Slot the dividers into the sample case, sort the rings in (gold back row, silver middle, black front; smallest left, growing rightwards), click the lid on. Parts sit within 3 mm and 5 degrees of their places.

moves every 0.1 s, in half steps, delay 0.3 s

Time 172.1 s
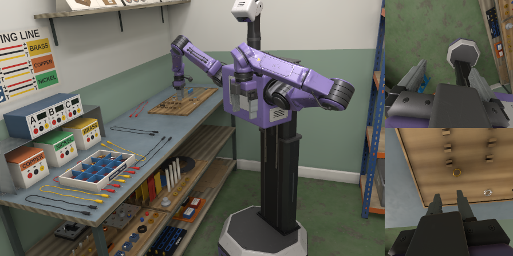C522 R468659775500600499532501595035e479562707 L540607535500600500453500588094e611585504

R567508623502536501500
R563510617502534501500
R556518605502530501500
R546526589502526501500e544588568
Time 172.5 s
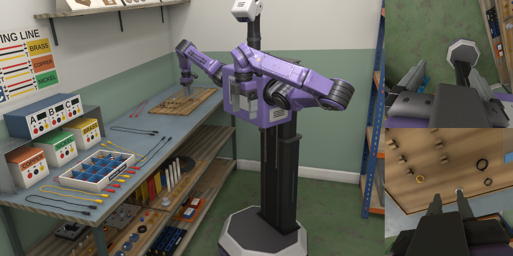C522 R481659799500600499554501584035e485570723 L540607534500600500453500588094e611585504

R533536564502518501500e531582549
R521538542502512501500
R509530524
hold
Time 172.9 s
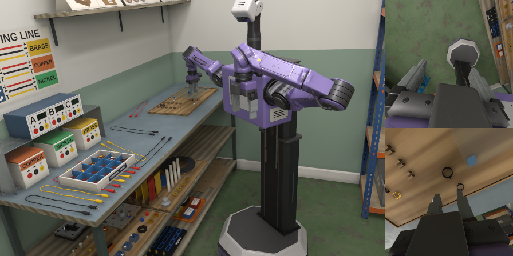C522 R490661815500600499567501574035e493583737 L540607535500600500453500588094e611585504

hold
hold
R498498499500500500500
hold
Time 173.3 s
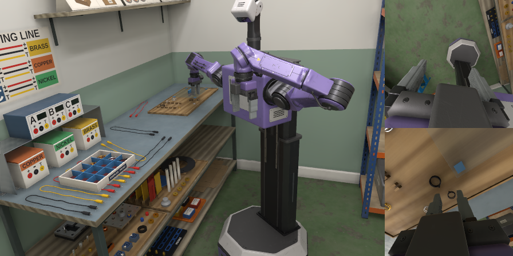C522 R493667822500600499572500570035e496591742 L540607535500600500453500588094e611585504

hold
R500500500
R507508496
R519520487
R525534480
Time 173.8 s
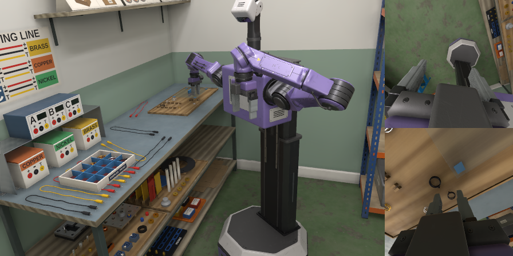C522 R493667823500600500572500570035e496591742 L540607535500600500453500588094e611585504

R522542482
R514542488
R506538494
R503528497
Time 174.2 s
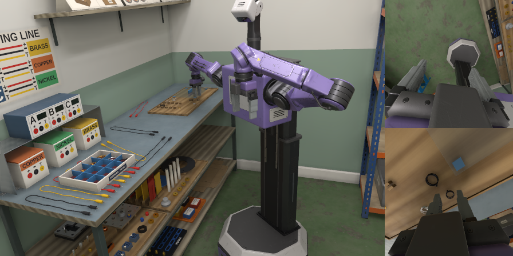C522 R496671821500600500572500570035e495591741 L540607535500600500453500588094e611585504

hold
hold
hold
hold
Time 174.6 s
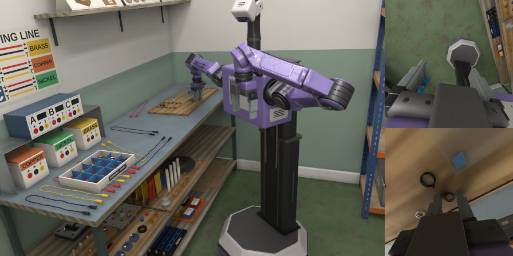C522 R497677820500600500572500570035e495592741 L540607535500600500453500588094e611585504

R500500500500500500466
hold
hold
hold
hold
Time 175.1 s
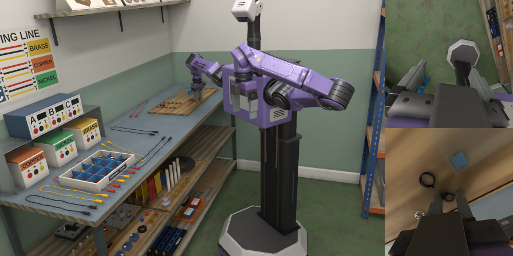C522 R497677820500600500572500570021e496592741 L540607534500600500453500588094e611585504

R500496500
R500486500
R500470500
R499452498
R498436493
R493428483
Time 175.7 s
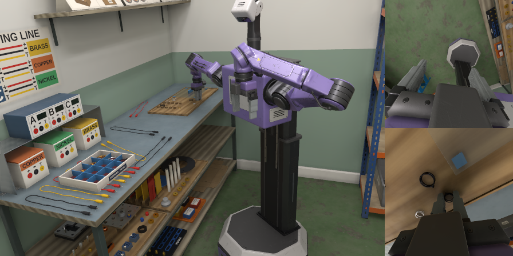C522 R497676820500600500572500570020e495592741 L540607535500600500453500588094e611585504

R488432465
R481444452
R478460443
R475478444
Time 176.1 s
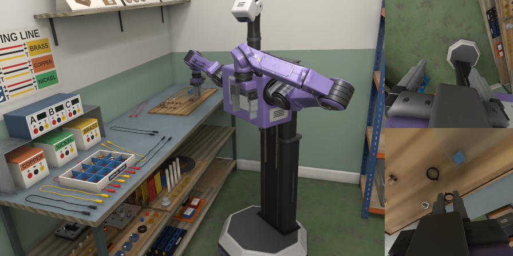C522 R496666818500600500572500570020e494587739 L540607535500600500453500588094e611585504

R478490449
R484496462
R491498476
hold
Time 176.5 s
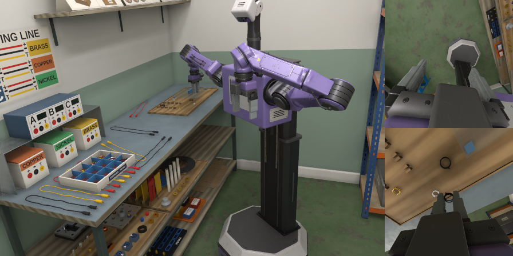C522 R493660810500600500572500570020e489577731 L540607534500600500453500588094e611584504

hold
hold
hold
R500500500 B504500503
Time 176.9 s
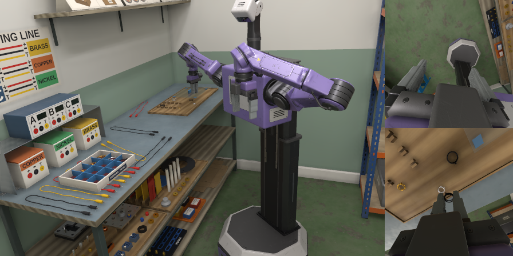C522 R491659806500600500572500570020e486574728 L540607534500600500453500588094e611585504

B514500510
B529501521
R493500496 B543501532
R488498492 B552502539
L494504492 B557502541
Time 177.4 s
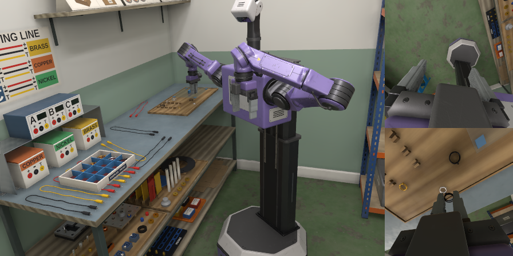C522 R489659804499600499571501570020e484574726 L540607534499600500452500588094e610585503

B558503541
B554502537
B544502531
R503500503 B531501521
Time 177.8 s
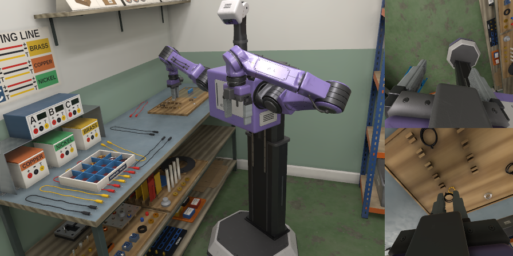C522 R453660783500600500564500577020e457574705 L531607519500600500444500583094e606585496

B516501511
R510500507 L506496508
hold
hold
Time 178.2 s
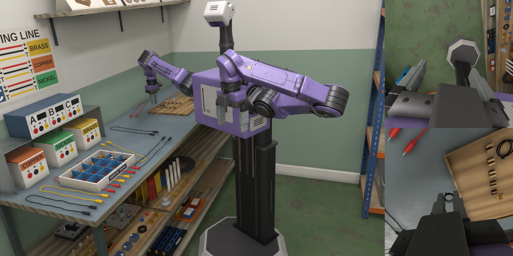C522 R422659760501600500556499583020e434574684 L525608505500600500436500577094e602585490

hold
hold
R498500499
hold
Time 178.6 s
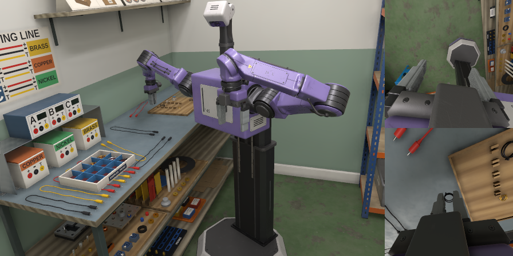C522 R422659761500600499556501583020e433574683 L526607506500600500436500577094e602584490

hold
hold
hold
R493498475500484500500 B500500500
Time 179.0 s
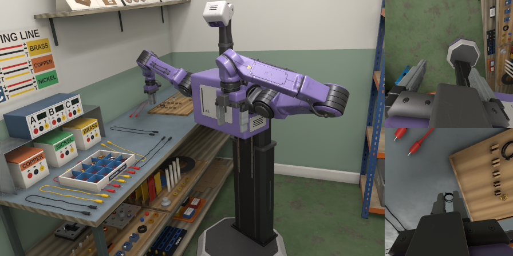C522 R422659760500600500556500583020e433574683 L525607505500600500436500577094e601584490

R486498450500470500500
R480498429500456500500
R479498418500452500500
R478498416500450500500
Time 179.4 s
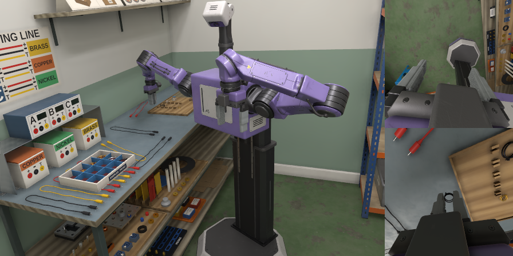C522 R422659760500600500555500584020e433574683 L525607505500600500436500577094e601584490

R478500416498450499500
R477500418498450499500
R477500418498448499500e496472438
R477500418500448500500
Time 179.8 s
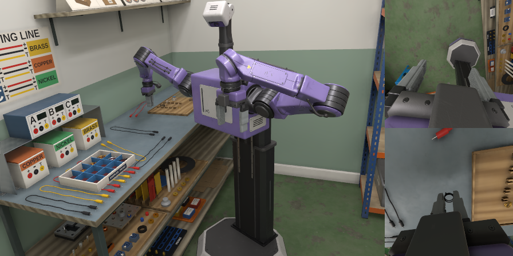C522 R419659749500600500535500594020e431567673 L525607505500600500436500577094e601584490

R478500416500448500500
R478500416500450500500
R477500418498450499500
R477500418498450499500
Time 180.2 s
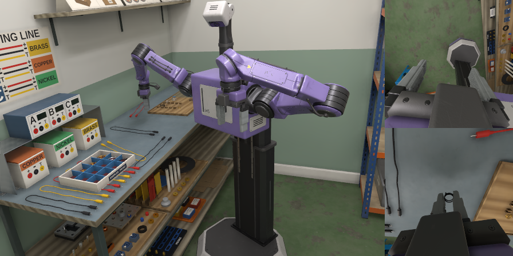C522 R415659734500600500503500600020e431562663 L525607505500600500436500577094e601584490

R475500417498450499500
R476500415500450500500e511480443
R476498415500450500500e511482443
R477498418500450500500
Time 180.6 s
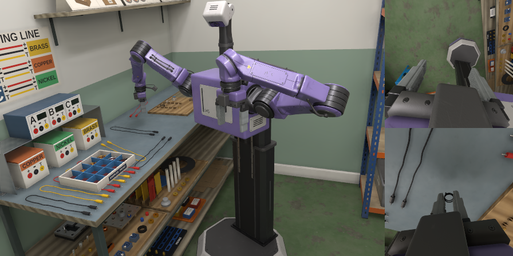C522 R411659721500600500474500597020e432558654 L525607505500600500436500577094e601584490

R477500418500450500500
R477500418500448500500
R477500418500448500500
R478500416498448499500
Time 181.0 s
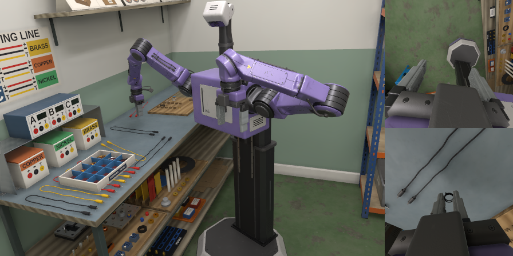C522 R407659709500600500451500587020e434555645 L525607505500600500436500577094e601584490

R478500416498450499500e520490456
R478500416500450500500
R478500416500450500500
R479500416500450500500
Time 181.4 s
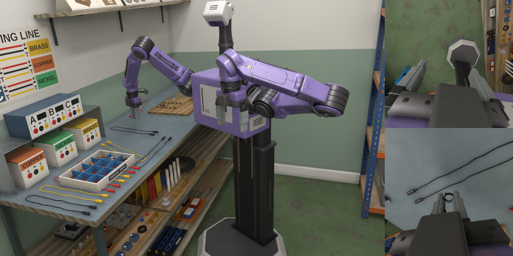C522 R403659693500600500426500567020e437551638 L525607505500600500436500577094e601584490

R479498416498450499500
R481500417498450499500
R481500417500450500500e523494467
R484500416500448500500e521496465
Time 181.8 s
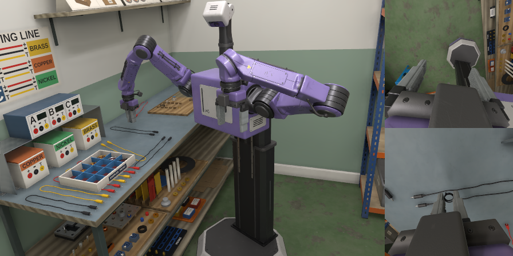C522 R400659680500600500410500543020e441550630 L525607505500600500436500577094e601584490

R484500416500448500500e521496465
R484500414500448500500e520496468
R484500416498450499500e521496473
R486500416498450499500e520496475
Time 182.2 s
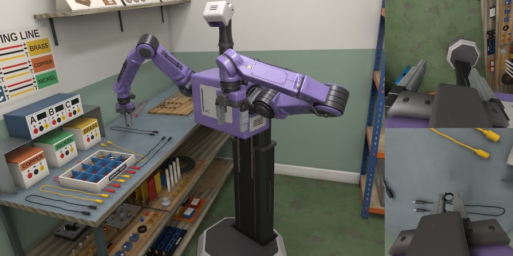C522 R397659666500600500401500516020e445549625 L525607505500600500436500577094e601585490

R486500416498450499500
R488500415500450500500
R488498415500450500500
R489498413500450500500
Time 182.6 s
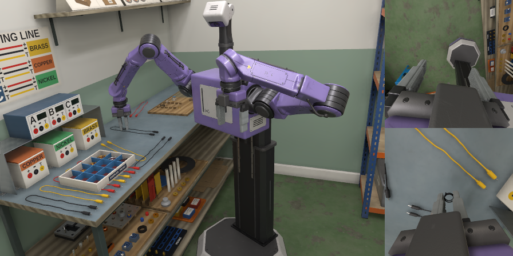C522 R394659652500600500401500487020e448548620 L525607505500600500436500577094e601585490

R489498413498448501500e515502477
R491500414498448499500e513504477
R491500414498448499500
R491500414500450500500
